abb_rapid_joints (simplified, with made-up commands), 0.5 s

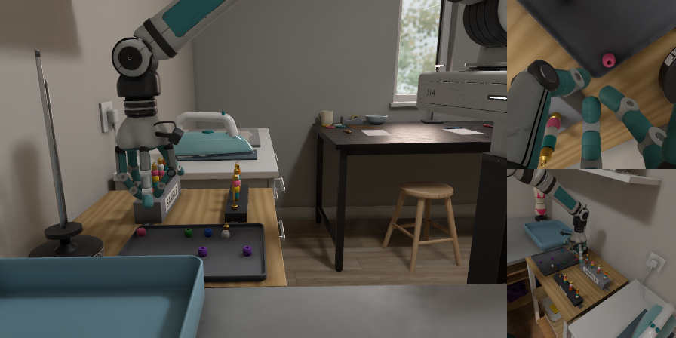R joints 7 61 65 0 54 5, 734 -80 92, -1 0 -100, 98 -21 -1, 15, tips 0 -16 146, 112 -36 130, 9 12 146, -9 12 146, -110 -36 132. Torso joints 748. Base. Camera 632 669 313, -14 -96 -24, -99 15 -2
MoveAbsJ [6.8,61.2,64.7,0.0,54.4,5.1], v10, fine, tool0;
g_MoveTo 14.9;
Set_thumb [0.0,-15.5,146.0];
Set_index [112.0,-36.2,130.0];
Set_middle [9.1,12.3,146.0];
Set_ring [-9.2,12.4,145.8];
Set_little [-110.3,-35.9,131.6];
Set_torso [747.9];
Set_base [0.0,0.0,0.0];

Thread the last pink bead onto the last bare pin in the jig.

MoveAbsJ [5.6,66.5,57.7,0.0,55.8,6.9], v80, fine, tool0;
g_MoveTo 16.3;
Set_thumb [0.0,-16.3,146.4];
Set_index [113.1,-36.3,129.4];
Set_middle [9.7,12.8,146.5];
Set_ring [-9.7,13.0,146.2];
Set_little [-113.7,-36.8,129.1];
Set_base [-0.1,0.0,0.0];
